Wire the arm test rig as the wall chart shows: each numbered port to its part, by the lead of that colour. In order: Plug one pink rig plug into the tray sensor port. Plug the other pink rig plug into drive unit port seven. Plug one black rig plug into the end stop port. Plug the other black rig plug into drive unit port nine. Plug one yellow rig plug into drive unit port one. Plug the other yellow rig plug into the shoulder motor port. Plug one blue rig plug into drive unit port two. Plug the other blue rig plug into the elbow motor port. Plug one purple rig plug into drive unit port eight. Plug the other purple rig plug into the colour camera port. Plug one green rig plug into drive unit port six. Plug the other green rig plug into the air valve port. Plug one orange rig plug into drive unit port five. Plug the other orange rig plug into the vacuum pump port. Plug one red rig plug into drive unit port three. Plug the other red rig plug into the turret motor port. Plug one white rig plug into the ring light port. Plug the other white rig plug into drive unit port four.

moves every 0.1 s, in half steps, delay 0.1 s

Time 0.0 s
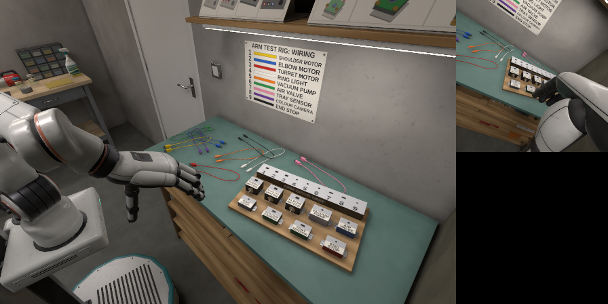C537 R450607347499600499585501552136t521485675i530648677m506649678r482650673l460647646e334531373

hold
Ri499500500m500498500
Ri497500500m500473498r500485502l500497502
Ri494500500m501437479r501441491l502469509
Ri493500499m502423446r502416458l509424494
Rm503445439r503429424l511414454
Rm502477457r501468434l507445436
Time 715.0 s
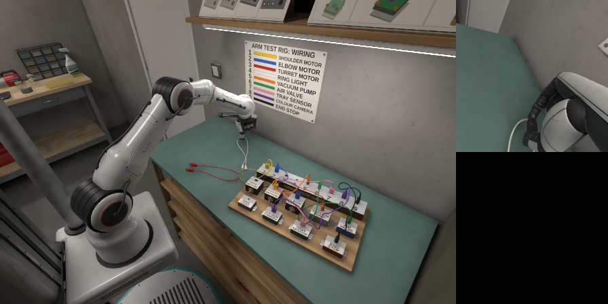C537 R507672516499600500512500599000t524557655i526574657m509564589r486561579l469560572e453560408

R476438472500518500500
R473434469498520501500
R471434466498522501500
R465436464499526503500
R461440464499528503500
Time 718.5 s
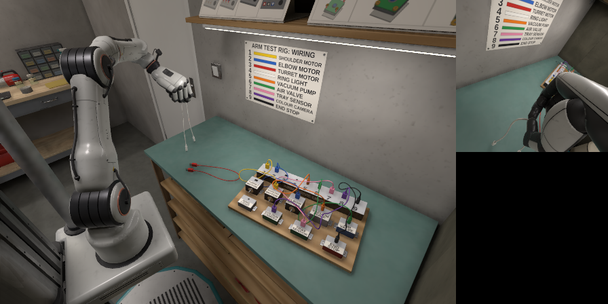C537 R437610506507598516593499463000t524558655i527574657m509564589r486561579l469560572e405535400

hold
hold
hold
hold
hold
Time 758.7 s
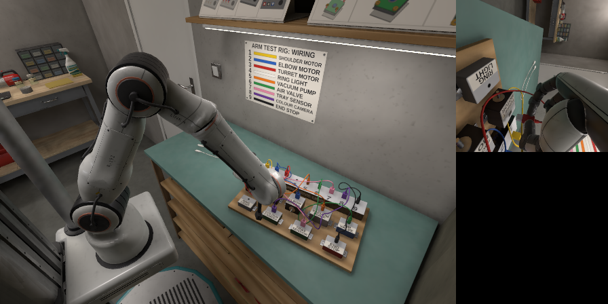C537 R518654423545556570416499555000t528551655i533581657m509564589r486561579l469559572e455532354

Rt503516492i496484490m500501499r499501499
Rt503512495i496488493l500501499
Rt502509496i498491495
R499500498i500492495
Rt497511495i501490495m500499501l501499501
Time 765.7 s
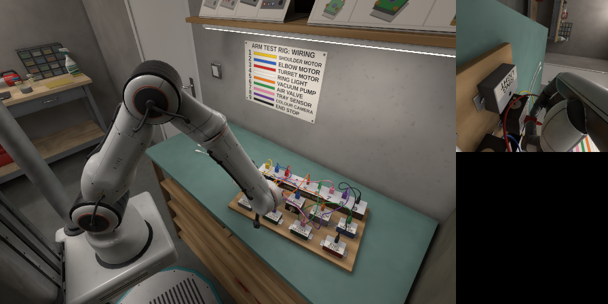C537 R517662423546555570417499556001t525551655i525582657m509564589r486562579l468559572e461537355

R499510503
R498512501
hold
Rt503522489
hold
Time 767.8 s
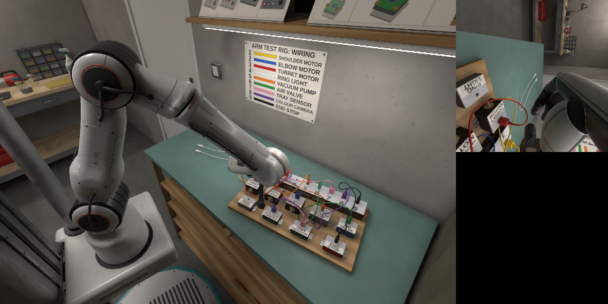C537 R513643417535569563410507543009t524545655i525589657m509562602r486558590l470556581e443526354

R505480509446466510500
R505480509446466510500r500499502
R504482512446466508500r500499502l501499501
R504484512447466507500
R502486512447466507500
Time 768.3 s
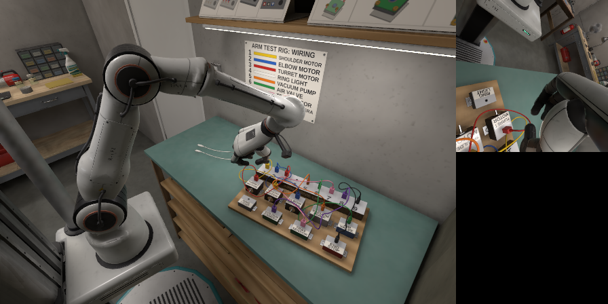C537 R513638417514595529401513506008t524545655i525589657m509562605r486557593l469556584e450531365

R500488513446466508500
R496492518450464508500
R490506532478458509500
R481520546508454512500
R475526551528454515500
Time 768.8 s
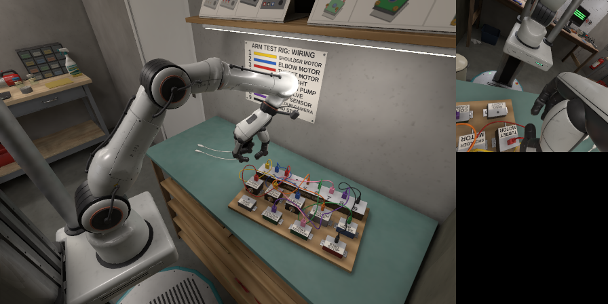C537 R512636421504600494405501468008t524545655i525589657m509562605r486557594l470555585e458543383

R472524555539456514500
R472522555542458512500
R470520559545458513500
R468516560545458513500
R465514559546458510500
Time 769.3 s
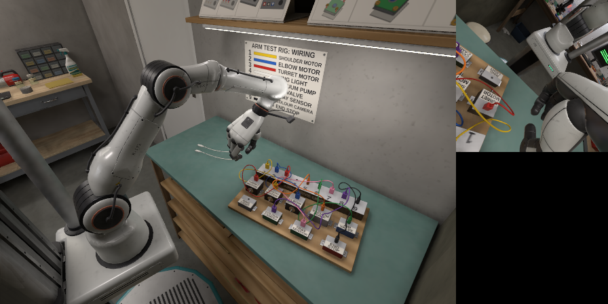C537 R504643438486596526427508432008t524545655i525589657m509562605r486557594l470555585e457544387

R462510558547458507500
R462508558547460507500
R462504558548460506500
R460502557549460504500
R459498555548460502500
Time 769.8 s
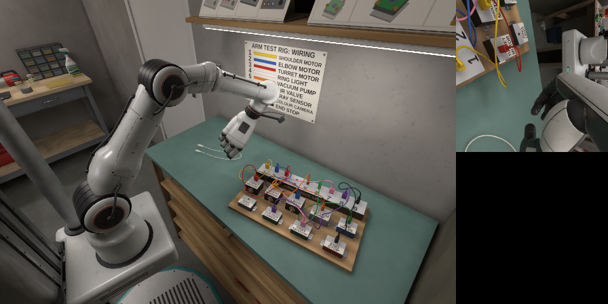C537 R493646457462576553456535417008t524545655i525589657m509562605r486557594l470555585e455544389

R459498555549460499500
R460496553549462499500
R458494553551464498500
R459492551549466495500
R460490548550466492500
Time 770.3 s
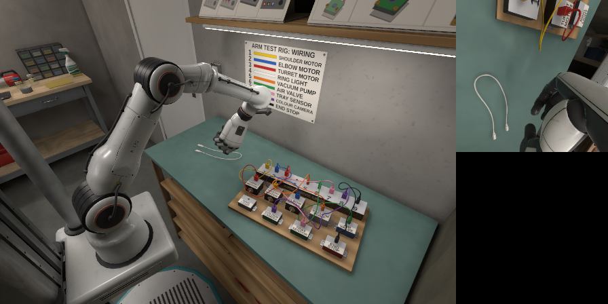C537 R480644473438548562486571431008t524545655i525589657m509562605r486557594l470555585e452543390

R460490545551464489500
R460490545552466487500
R461488543551468485500
R464490539550468483500
R465492536551470480500
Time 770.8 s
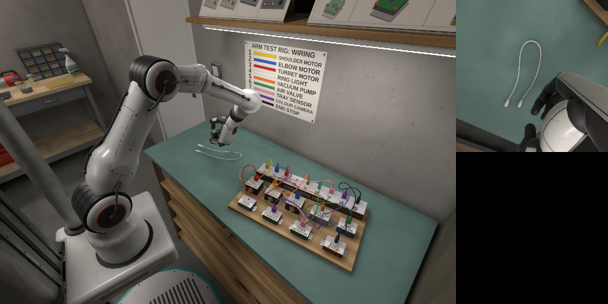C537 R468641486420527554512595471008t524545655i525589657m509562605r486557594l470555585e449542391

R467492535550472479500
R467494533548472475500
R471498531548474471500
R473502530547476469500
R476504528546476467500
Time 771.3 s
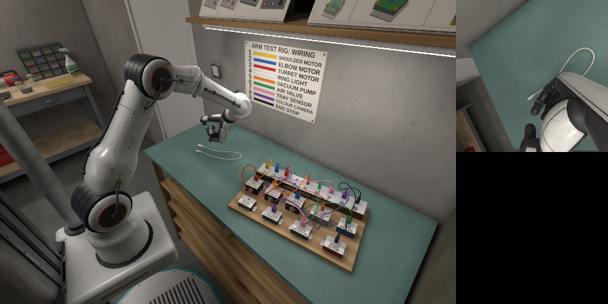C537 R458641496410523538533592523008t524545655i525589657m509562605r486557594l470555585e446541393

R479508524543476462500
R484512522540480459500
R486516521538480456500
R489522517534480453500
R495526512531482450500
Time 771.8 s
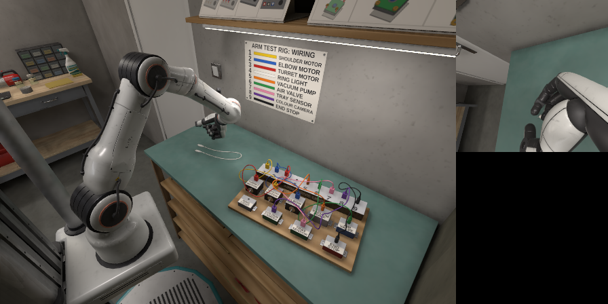C537 R453645503414542528549558565008t524545655i525589657m509562605r486557594l470555585e443540394

R497532508527482448500
R502536504521484449500
R506540499516484449500
R507540492511486452500
R508540489506488459500
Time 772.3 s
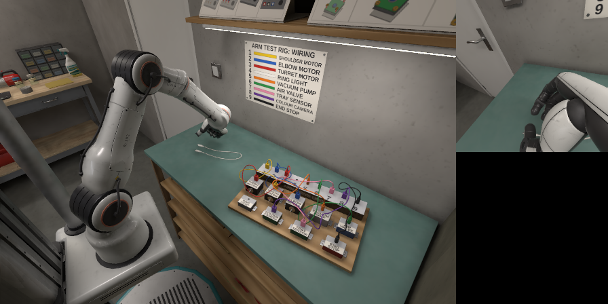C537 R454656505436572525552516584008t524545655i525589657m509562605r486557594l470555585e439538395

R504544491503492471500
R503550494501496484500
R502542495
R501528497501500497500
R501512497
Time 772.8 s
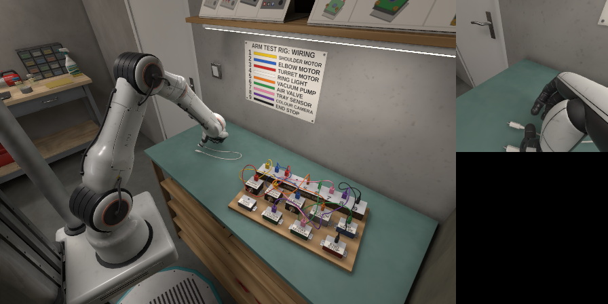C537 R456670504452585523547503588008t524545655i525589657m509562605r486557594l470555585e439541398

hold
hold
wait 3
R498496496
hold
hold
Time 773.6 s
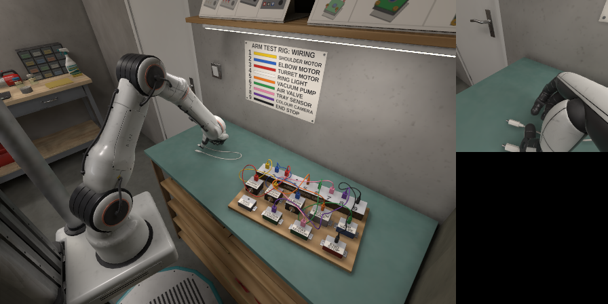C537 R456672504453585523547502588008t524545655i525589657m509562605r486557594l470555585e439541399

hold
R499516498501498502500t500501499i500498499
R497534499501496502500t501505498i501495498m500500498r500500497l500501498
R497536499t500502499i500498499m500501500r500500499l500501500
R497524499502498499500t501505498i501495498m500500498r500500497l500501498
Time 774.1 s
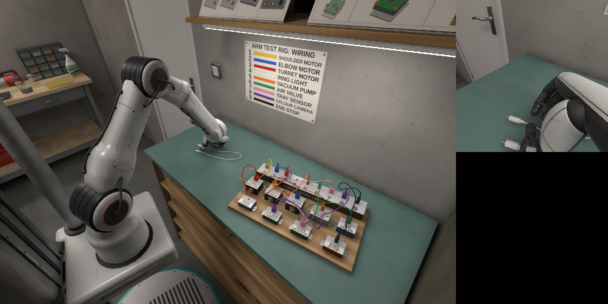C537 R456677504452585522545502589004t525548654i525586656m509562604r486557593l470556583e441544401

R496514500502498499500t500499501i500501501m500500502r500500502l500500501
R492508502t500501500i500498500m499500500r500500501l501500500
R487502505t499497502i499502502m500500502r500500502l501499502
R482500505t500498501
R479500507
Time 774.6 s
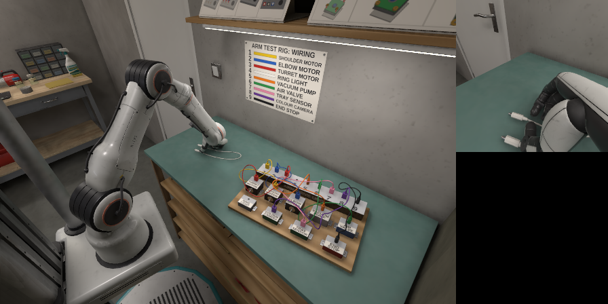C537 R453680505452585522544502590004t524548654i525585657m509561605r486557594l470555584e442547404

R478500509i500501500
R478500509
R479500507
R486500503
hold
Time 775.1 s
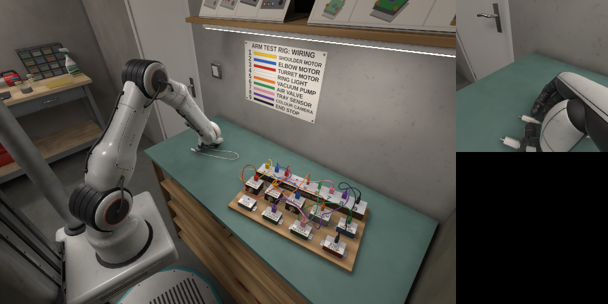C537 R448680508452585522544502590005t525547654i525586656m509561605r486557594l470555585e439546405

hold
Rt499500500
Rt500503500i500498500
Rt499505500i500496500
hold
Rt500503500i501496500
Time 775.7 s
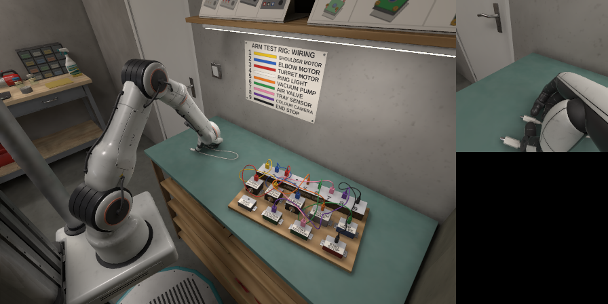C537 R448680508452585522544502590002t525549654i525585656m509561605r486557594l470555585e438546405

Rt500502500i501495500
Rt500502500
Rt500498500i499500500
Rt500507497i501493496m500500498r500500498l500501498
Rt502515493i503485492m500499495r500500496l500500496
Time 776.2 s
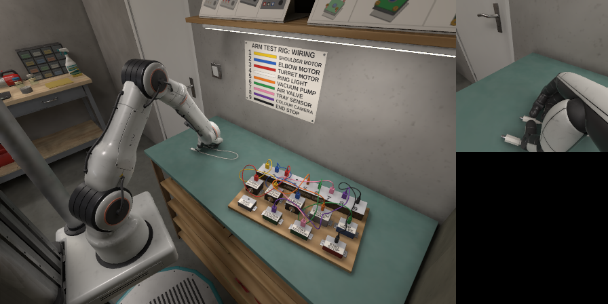C537 R448680508452585522544502590000t525552654i526580657m509561605r486557594l470555585e438546405

Rt502521490i504480489r500500496l501500496
Rm500500495r500500496l501501496
R499500498t502521489m500500495r500500496l501501496
Ri503480488r500500496
Rm500500496r500501496l500501497
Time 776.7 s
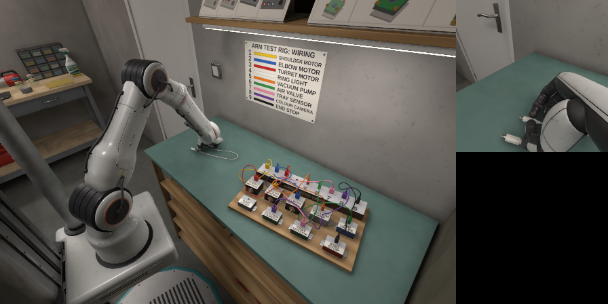C537 R448680508452585522544502590000t525553654i527579656m509561598r486557588l470556579e438546405

Rm500500496r500501496l500501497
hold
Ri502480488m500501496r499501496l500501497
R499494498
R499486498
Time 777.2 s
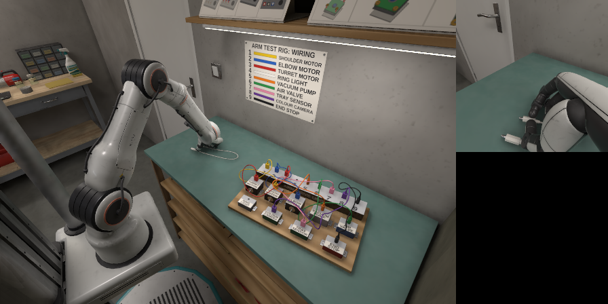C537 R448680508452585522544502590000t525553654i528578656m509561592r486558582l470558575e438546405

R501476497t503520490i503481489m500502498r500502498l500501498
R501470497t502516492i502485491m500502497
R501468497t502512495i502489494r500502498l500501498
R498472496t502510495i502490495r499502499
R498482496
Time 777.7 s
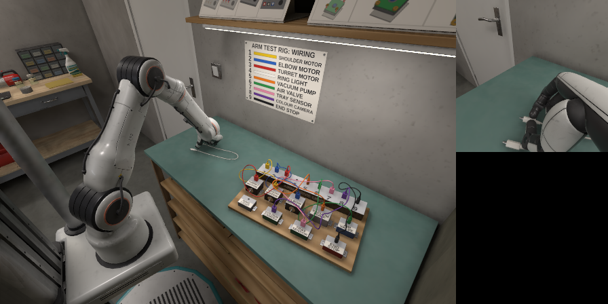C537 R448675508452585523545501590000t524553655i526578657m509564588r486560579l469559572e437543403

Rm500500501l500500501
hold
hold
R514488488498504505500
R531480477496508509500
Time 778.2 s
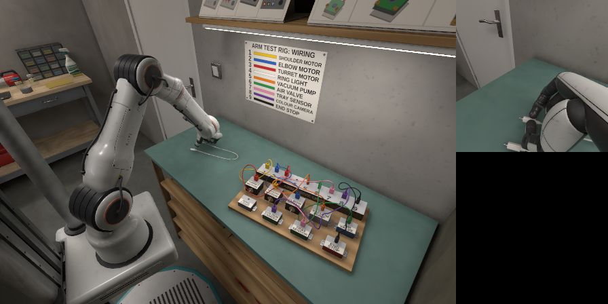C537 R448672508451584522545502589000t524553655i526578657m509564589r485561579l468560572e436542402

R548472466494510514500t501512494i502489494
R556468460490514521500t501511495i502490495l501500500
R565462455483516529500t501513494i502488494
R570460452478518532500t502515493i503486492
R573460449472520524500t502517491i503484490
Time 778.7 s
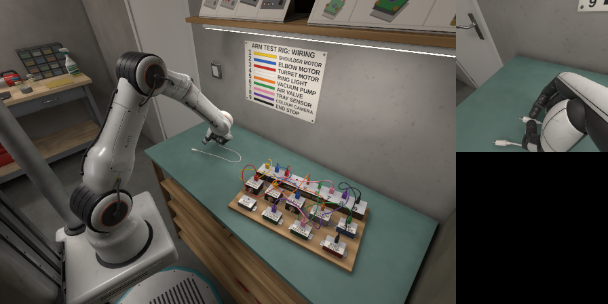C537 R462664498439576522554520582000t524553655i526578657m509564589r485561579l468560572e441540395

R568458449466524509500t503519490i504482489
R565456451463524494500t503522488i503479487
R555458458465522484500
R547462464467520475500
R540464468468518469500
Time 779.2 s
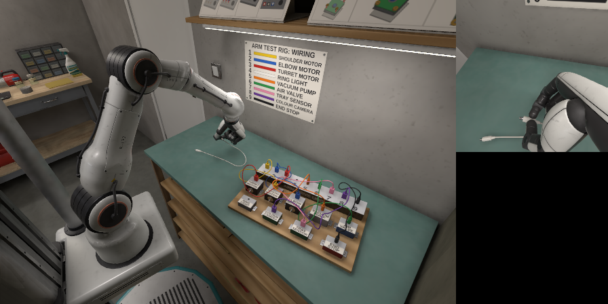C537 R480654485443581514571541557000t524554655i527578657m509564589r485561579l468560572e441534387

R536468470474518466500
R531472473475518465500
R527474475476520463500
R525474478478522462500
R523476479481524463500
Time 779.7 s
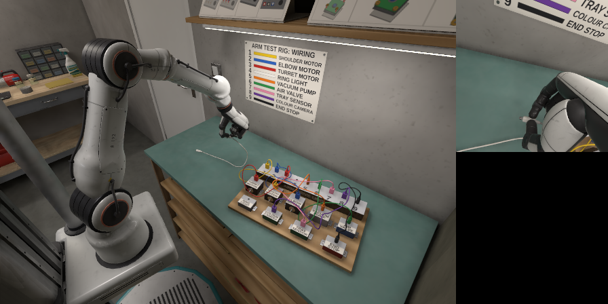C537 R491647477471596503591526533000t524554655i527578657m509564589r485561579l468560572e431529383

R526476477480532465500
R531476473482544469500
R542472467485554476500
R549468463490558485500
R558462459492560493500
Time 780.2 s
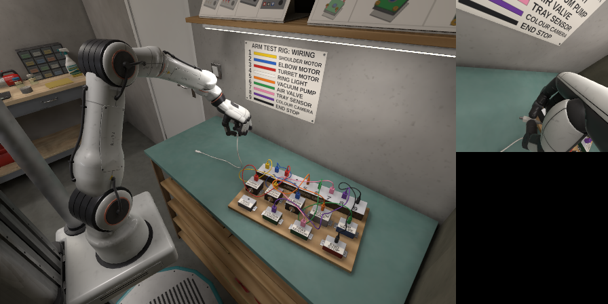C537 R502640470496600495600503492000t524554655i527578657m509564589r485561579l468560572e428530386

R566460450494562497500
R572458444496562500500
R576454442497562499500
R575456441498562501500
R568460440496562502500
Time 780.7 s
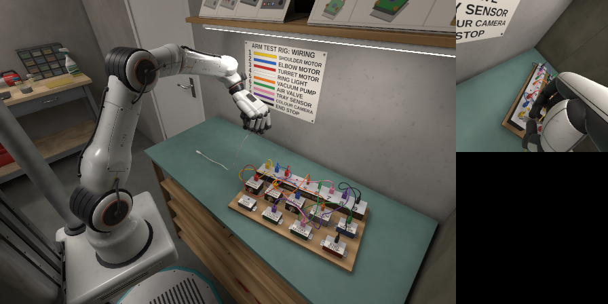C537 R521628456496600496578500437000t524554655i527578657m509564589r485561579l468560572e437536392

R558468438496562502500
R544478437498562501500
R526492433498562501500
R506508434498560501500
R485524431497562504500
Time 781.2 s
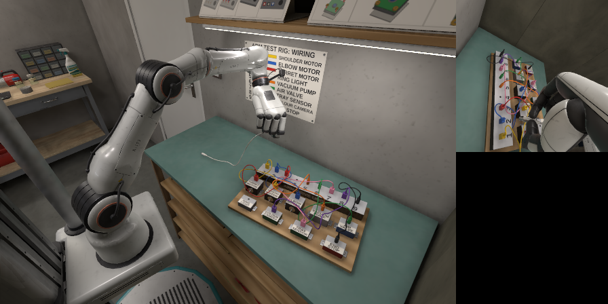C537 R534622439494600499529501404000t524554655i527578657m509564589r485561579l468560572e451546395

R469534428499562507500
R458544427500560513500
R451548427503558519500
R451548431507556526500
R453546432513552534500
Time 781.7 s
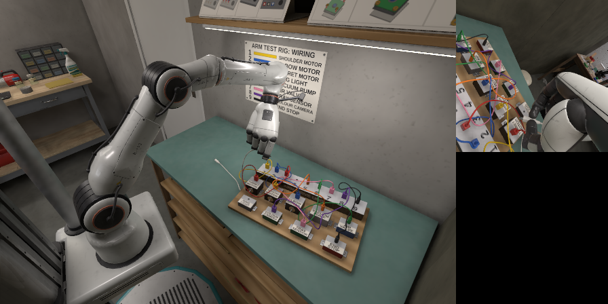C537 R524633420486599507472502404000t524554655i527578657m509564589r485561579l468560572e457545388

R459544438519546540500
R462542441524544542500
R467538445528542542500
R471532452532538540500
R477528460535540536500
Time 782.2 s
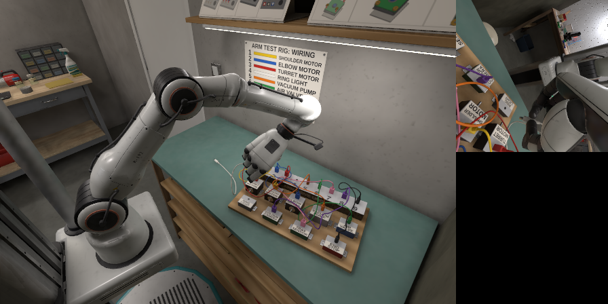C537 R512644406462585537434503425000t524554655i527578657m509564589r485561579l468560572e466546375

R481522467534544532500
R484516474533546525500
R487510480530550518500t505522488
R489504488523556513500
R488500490515560508500
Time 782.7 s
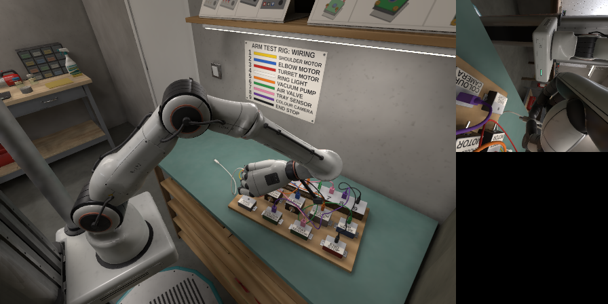C537 R508648402469559575408501461000t524554655i527578657m509564589r485561579l468560572e473548359

R487498493509560504500
R487498496506562503500
R487498498504560503500
R488498499501558502500
R488502499501554502500
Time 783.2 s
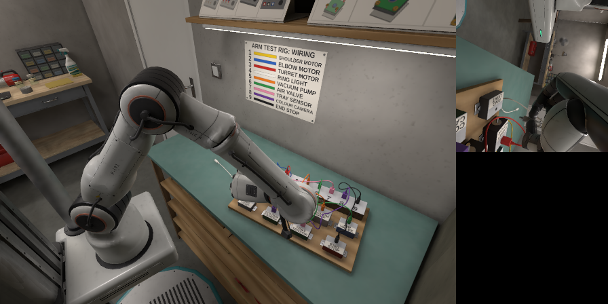C537 R508648401514552584402498518000t524554655i527578657m509564589r485561579l468560572e463538347

R488510499501548502500
R491528500501532502500
R496544500500516500500
R499546498t504519489i503481488
R497534499500502500500t504521488i504480487
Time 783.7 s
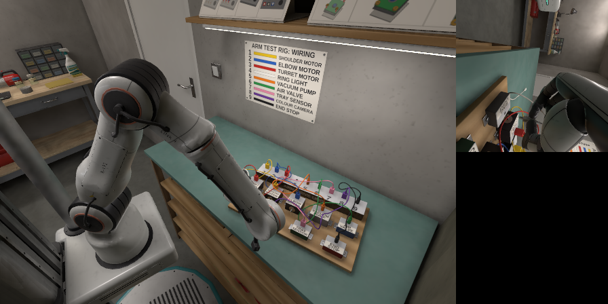C537 R508656401539552576412496547000t524554655i527578657m509564589r485561579l468560572e456533344

R497518499
R497506499
Rt503517491i503484490m500500499
Rt503513494i503488493m500501498r500501498l500501499
Rt503510495i502490495r500501499l500500499
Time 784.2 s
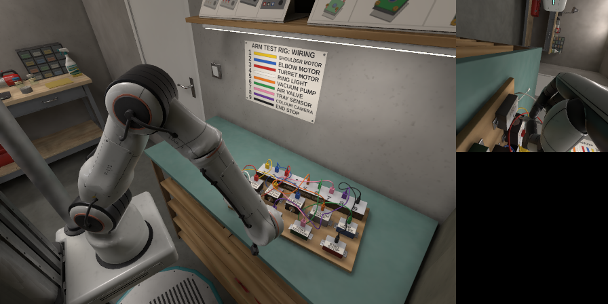C537 R508660401539552576412496548000t524554655i526578657m509564588r485561579l468560572e459535344

Rm499500500l501500500
R498500501m500499501
hold
R498500501
hold
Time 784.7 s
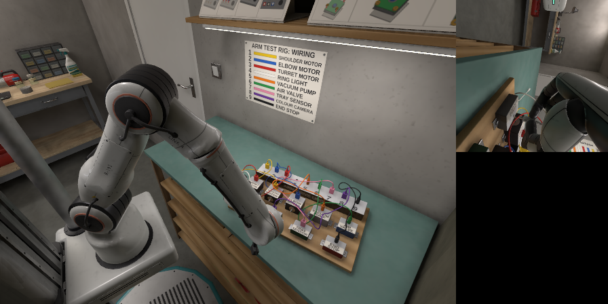C537 R507660401539552576412496548000t525553655i526578657m509564588r485562578l468560571e459535344

Rm500500501r500499501l501499501
hold
Rt501509495i501492495
R498502501t501507496i501493496
R499506503t501506497i501494497
R499506503501500497500i501495497
R499506503t501506497
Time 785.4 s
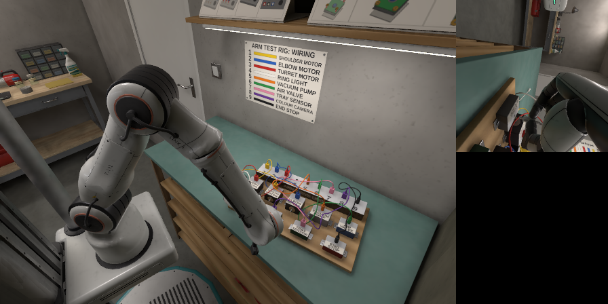C537 R507660402539552576412496548000t525553655i526578657m509564589r486561580l469559572e460536344

R499506503
R501506502t501505498i501495498
R500506500i501496498
R497504499m500500501
R497504499l501500501
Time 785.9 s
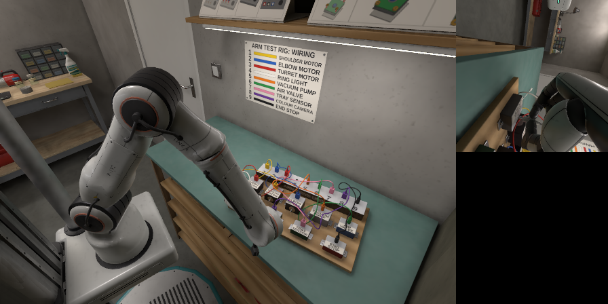C537 R508663402540551576412497548000t525553655i526578657m509564589r486561580l469559572e461537344

Rr500500501
R499502498
R499504498m500500501
R497504499
Ri501495498
